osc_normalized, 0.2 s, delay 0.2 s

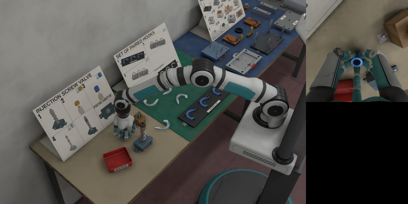R 687 276 20, 0 0 -100, -98 20 0, 25, tips 0 -21 146, 19 -6 146, 12 16 145, -12 17 146, -20 -6 145. Base. Camera -34 1264 1512, 34 -61 -72, -87 -49 0

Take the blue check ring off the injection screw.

[0.000, 0.000, 0.000, 0.000, 0.000, 0.000, 0.71, 0.000, -0.038, 0.021, 0.062, -0.019, 0.031, 0.034, 0.046, 0.027, -0.033, 0.056, 0.031, -0.057, -0.024, 0.031, 0.000, 0.000, 0.000]
